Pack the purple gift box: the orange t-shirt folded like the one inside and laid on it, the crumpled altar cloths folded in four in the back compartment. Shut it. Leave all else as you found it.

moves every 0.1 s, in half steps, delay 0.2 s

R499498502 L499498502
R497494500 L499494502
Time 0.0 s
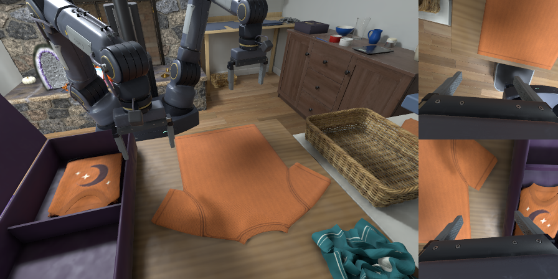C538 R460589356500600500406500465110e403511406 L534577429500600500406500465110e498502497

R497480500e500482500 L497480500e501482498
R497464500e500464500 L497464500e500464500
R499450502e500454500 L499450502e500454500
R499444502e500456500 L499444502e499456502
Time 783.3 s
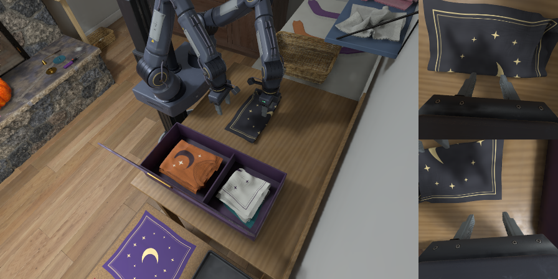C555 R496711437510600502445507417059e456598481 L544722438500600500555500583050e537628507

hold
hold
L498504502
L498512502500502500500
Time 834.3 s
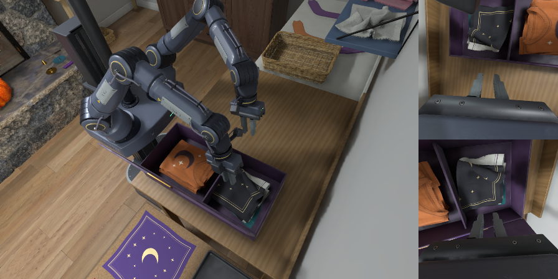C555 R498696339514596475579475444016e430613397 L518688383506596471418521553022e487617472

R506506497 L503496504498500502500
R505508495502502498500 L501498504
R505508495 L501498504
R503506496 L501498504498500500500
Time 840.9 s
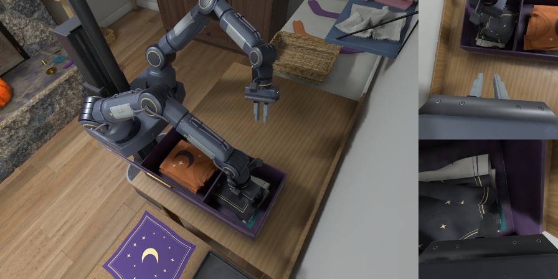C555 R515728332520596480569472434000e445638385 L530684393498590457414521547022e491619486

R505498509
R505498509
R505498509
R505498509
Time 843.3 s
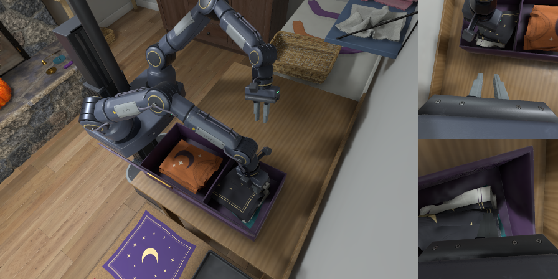C555 R523726342520596481569472433000e448642391 L530684393498590457414521547022e491619486

R498484498500500500512
R499478496
R502480498498498500518
R501484496498494502500
R501488496499488504507
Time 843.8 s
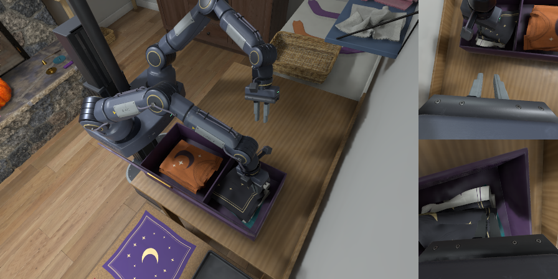C555 R523723342520596481569472433018e447641390 L530684393498590457414521547022e491619486

R501492494499486504500
R499494494499486504505
R499496494499488504500
R501496496501488504504
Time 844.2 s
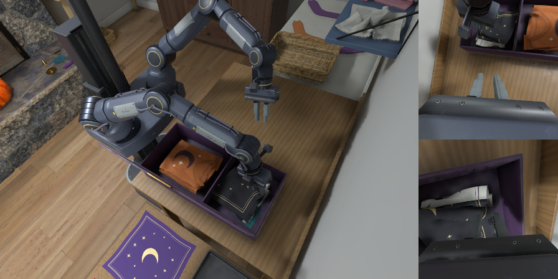C555 R524721341519596481575473439030e447642388 L530684393498590457414521547022e491619486

R501498496501490504500
R499498496498492502500
hold
R498496500500498500500
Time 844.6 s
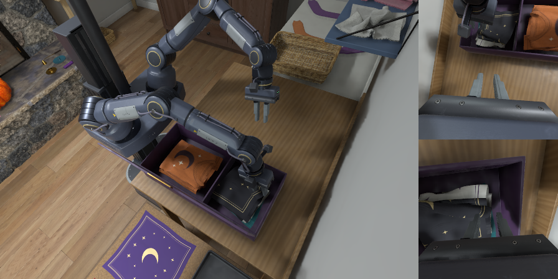C555 R525721339517597482580476445034e447645386 L530684393498590457414521547022e491619486

hold
hold
hold
R498502500
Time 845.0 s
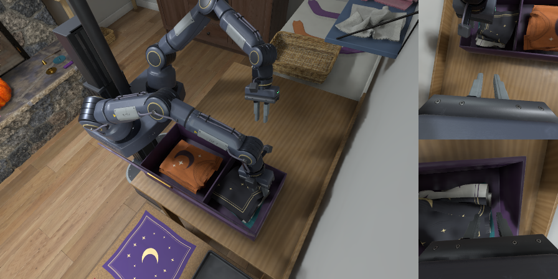C555 R525721339517597482581476447034e447645386 L530684393498590457414521547022e491619486

R498508500502502502500
R498510498503502504500
R496512499504502503500
R496510499
R498510498502500502500
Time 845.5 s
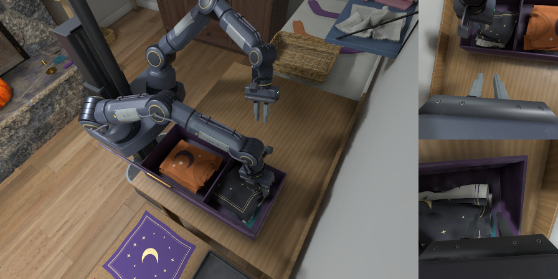C555 R525722339516597483581478445034e448648385 L530684393498590457414521547022e491619486

R498510498503500504500
R496512499504502503500
R496510499504502501500
R496510501502502502500
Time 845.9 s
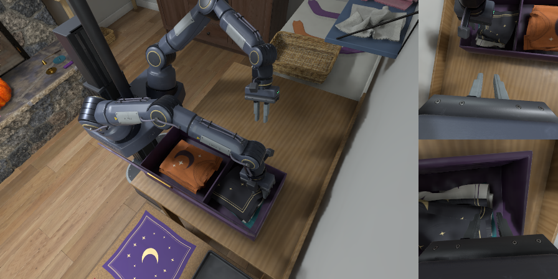C555 R525725338513598486581481444034e449652382 L530684393498590457414521547022e491619486

R498508498502502502500
R498508498502502502500
R496506499502500502500
R496502501
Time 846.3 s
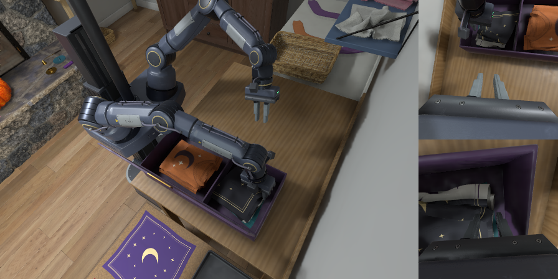C555 R525727338512599488580483443034e449656380 L530684393498590457414521547022e491619486

hold
hold
R496496501500500500493
R494496503500500500486
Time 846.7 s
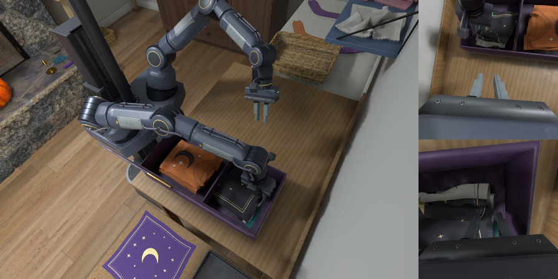C555 R525728338511599488580484443034e449657380 L530684393498590457414521547022e491619486

hold
R494496503500500500486
hold
R494496501500500500495
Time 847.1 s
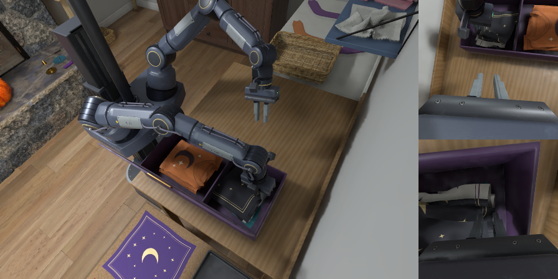C555 R525728338511599488580484443013e449656380 L530684393498590457414521547022e491619486

hold
R496496503
hold
R496498501500500498493
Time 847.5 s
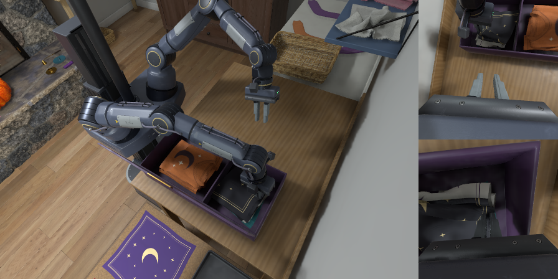C555 R524727338511599489580485443007e449656381 L530684393498590457414521547022e491619486

R496498501
hold
hold
hold
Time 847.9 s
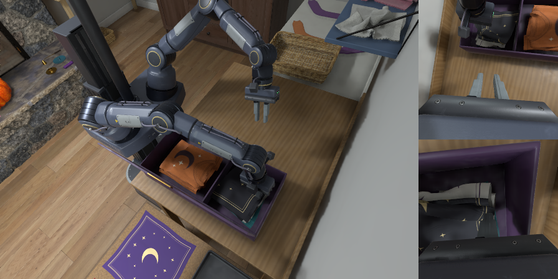C555 R524727339511599488580484443000e449654381 L530684393498590457414521547022e491619486

R496498501
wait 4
R496486503
R492474503
R490464503
R488464504500500500510
R486460504498500500507
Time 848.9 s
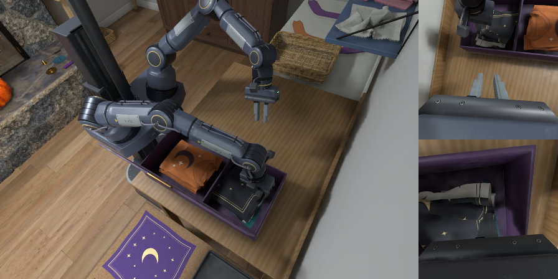C555 R524724339512599488580484443000e448651382 L530684393498590457414521547022e491619486

R483458506496500501509
R476454505496500501500
R470454504496500503505
R464454501494500501500
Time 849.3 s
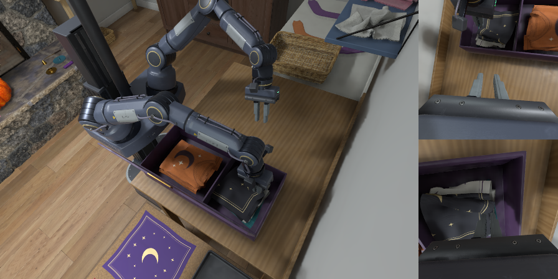C555 R521715340511598487580483443004e446641385 L530684393498590457414521547022e491619486

R462452503494500501513e482446529
R460452503494500501500
R460454501494500501504
R458458502
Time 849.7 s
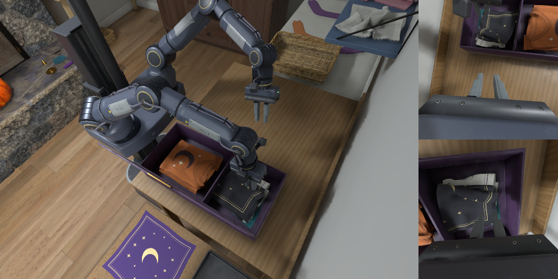C555 R514706340511598483581481444017e441629391 L530683393498590457414521547022e491619486

R460458503496500503500
R460460503496500503500
R460462505496500503505
R460464505496500501500
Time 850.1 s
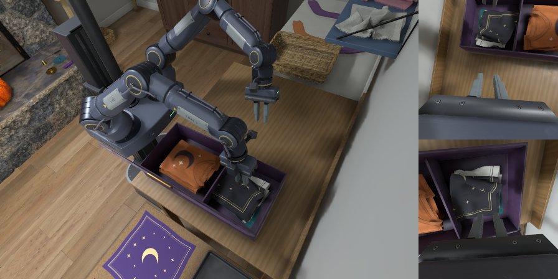C555 R506697341510597480581480445021e435620394 L530684393498590457414521547022e491619486

R462466505496500501500
R464470505
R466474503498500502504
R470478504496498503500
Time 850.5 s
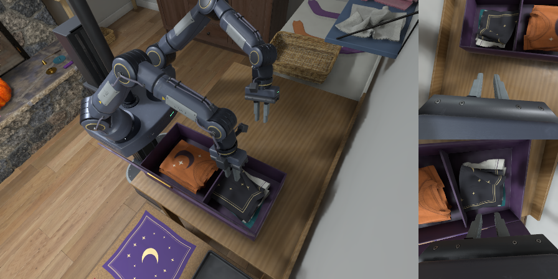C555 R499690342510597477581479445026e429612398 L530684393498590457414521547022e491619486

R474482503
R484488502
hold
hold
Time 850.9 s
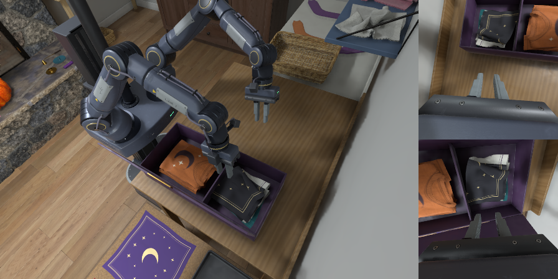C555 R493686343509597476582479446030e425608399 L530684393498590457414521547022e491619486

hold
hold
R498490500e507496505 L498490500e506500501
R498474500e507482505 L498474500e506484501
R498458502e504466501 L498458502e502466500
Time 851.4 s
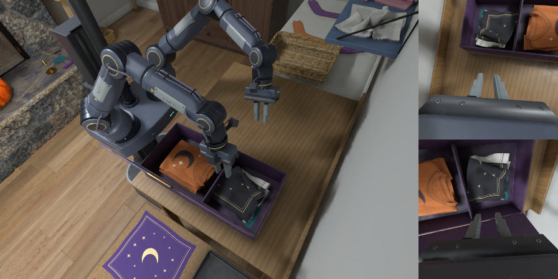C555 R493686342509597476582479446030e425608400 L530684393498590457414521547022e492619486

R496448501e500458498 L496446501e500458498
R498446500e500458498 L496446501e500456498
R498450500e502460498 L496452499e502458498
R498456500e504460497 L498456500e502460498
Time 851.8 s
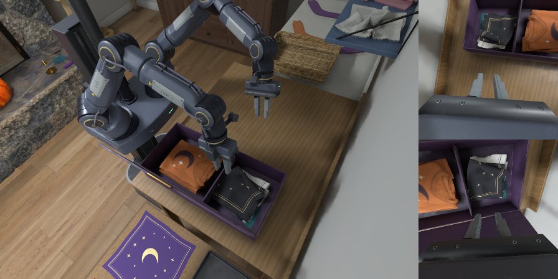C555 R493677343509597476582479446030e425599400 L530674393498590457414521547022e492610486

R498460500e504460497 L498458500e502462498
R498460500e504460497 L498458500e502460498
R496468501e506464499 L498468500e504464497
R496482501e506478499 L498484500e504478497
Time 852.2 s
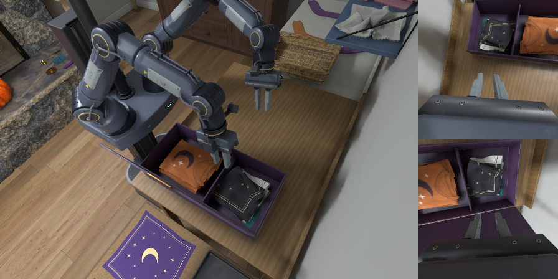C555 R493667343509597476582479446030e425590400 L530665393498590457414521547022e492601486

hold
R498500500
hold
hold
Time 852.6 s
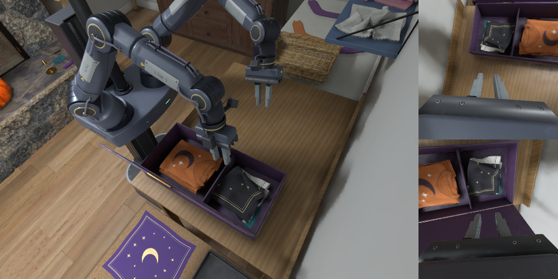C555 R493665343509597476582479446030e425587400 L530663393498590457414521547022e492598486

R494488501 L489492495500496500500
R490480503 L483490492500492500500
R486474504502502498500 L476488489500490498500
R484474504 L476488489500490498500
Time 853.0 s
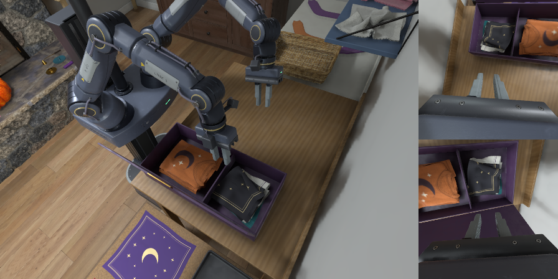C555 R493663343509597476582479446030e424586400 L529662393499590457414521546022e491597486

R484472504 L474488487502490500500
R482470504502500500500 L474488487502490500503
R480468503 L470486484502488498500
R478468503502502498500 L468484484502488498500
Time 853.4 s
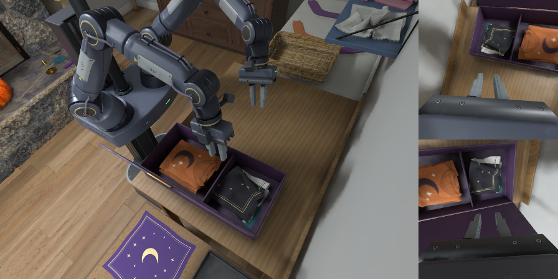C555 R490658344509597477581479445030e421583400 L524660390503590457411521539022e488594484

R476468503502502498500 L463482481500488498500
R474466501502502498500 L463480481500486498500
R472466502502500498500 L461480479502484498500
R470466502504500497500 L459480477502484498500
